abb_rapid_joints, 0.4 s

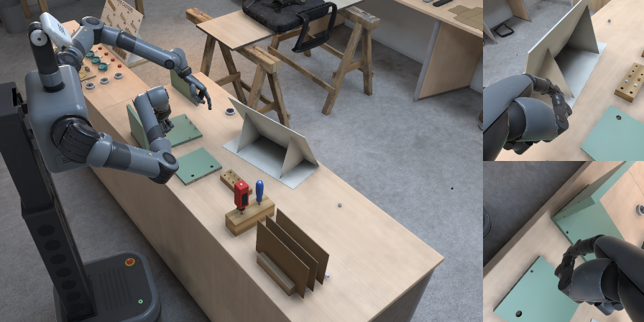R joints 52 12 -69 102 44 -88 -19, 422 129 197, 32 -40 -86, -18 86 -47, 0, tips 35 77 94, 30 110 120, 6 40 65, -13 38 59. L joints 58 81 -74 103 102 -40 22, 575 260 234, -29 -35 -89, -95 25 20, 0, tips 35 -78 94, 30 -110 121, 6 -40 65, -13 -37 59. Torso joints 756. Base. Camera 128 -1408 1466, 27 69 -67, 93 -37 1
T_ROB_R: MoveAbsJ [51.7,11.5,-69.5,101.6,44.3,-88.3,-18.7], vmax, fine, tool0;
T_ROB_R: g_MoveTo 0.0;
T_ROB_R: Set_thumb [35.4,77.4,94.5];
T_ROB_R: Set_index [29.6,110.3,120.4];
T_ROB_R: Set_middle [5.6,40.0,64.9];
T_ROB_R: Set_ring [-13.0,37.7,59.4];
T_ROB_L: MoveAbsJ [58.4,80.6,-73.7,102.7,102.0,-39.5,22.2], vmax, fine, tool0;
T_ROB_L: g_MoveTo 0.0;
T_ROB_L: Set_thumb [35.2,-77.6,94.2];
T_ROB_L: Set_index [29.5,-110.0,120.6];
T_ROB_L: Set_middle [5.6,-40.5,64.7];
T_ROB_L: Set_ring [-13.0,-37.3,59.3];
Set_torso [755.6];
Set_base [0.0,0.0,0.0];

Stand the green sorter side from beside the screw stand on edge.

T_ROB_R: MoveAbsJ [49.4,10.8,-73.4,97.4,41.2,-82.5,-19.7], vmax, fine, tool0;
T_ROB_R: Set_thumb [35.1,77.7,94.0];
T_ROB_R: Set_index [30.1,110.1,120.5];
T_ROB_R: Set_middle [5.6,40.1,65.4];
T_ROB_R: Set_ring [-12.8,37.7,59.7];
T_ROB_L: MoveAbsJ [53.2,73.8,-78.7,95.7,99.8,-30.6,18.1], vmax, fine, tool0;
T_ROB_L: Set_thumb [35.1,-77.5,94.2];
T_ROB_L: Set_index [29.4,-109.9,121.0];
T_ROB_L: Set_middle [5.6,-40.6,64.9];
T_ROB_L: Set_ring [-12.8,-37.3,59.3];
Set_torso [753.9];
